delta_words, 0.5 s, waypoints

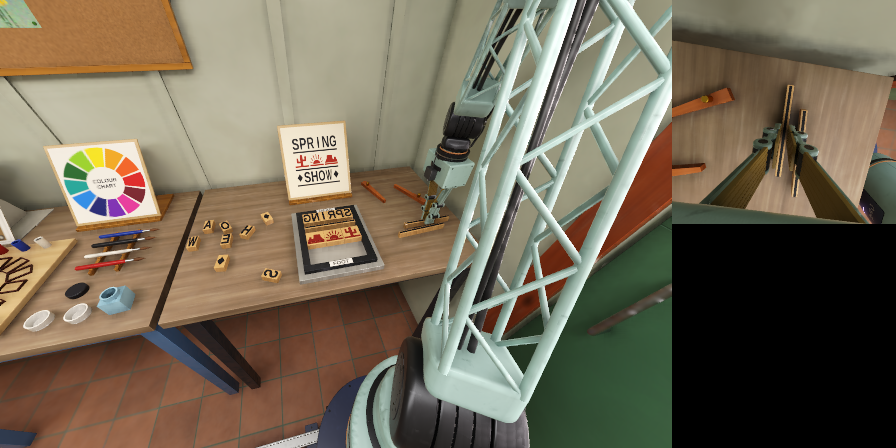R 340 547 628, 0 100 0, 24 0 -97, 11. Base. Head -29 43. Camera 584, 0 68 73, 100 0 0

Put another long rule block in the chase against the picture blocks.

R left 1 up 20 close 11 B500500500 E501500
